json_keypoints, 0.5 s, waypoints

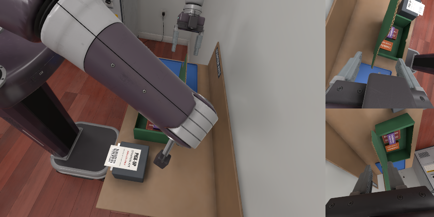R 570 -162 279, 6 52 -85, -99 13 1, 36. L 567 168 281, 1 -55 -83, -99 -14 8, 82. Base. Camera 520 -401 656, 0 58 -81, 98 14 10
{"right": {"points": [562.8, -224.2, 381.2, 597.3, -165.5, 278.5, 541.9, -158.1, 279.3]}, "left": {"points": [566.2, 234.1, 381.2, 516.9, 160.6, 285.5, 617.2, 174.4, 277.2]}, "base": [0.0, 0.0, 0.000]}

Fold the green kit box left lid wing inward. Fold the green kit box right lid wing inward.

{"right": {"points": [577.8, -217.3, 383.0, 603.9, -160.6, 276.7, 547.9, -160.6, 277.7]}, "left": {"points": [580.5, 223.7, 384.6, 527.5, 167.3, 279.9, 629.0, 167.7, 277.5]}, "base": [-0.1, -0.1, 0.000]}
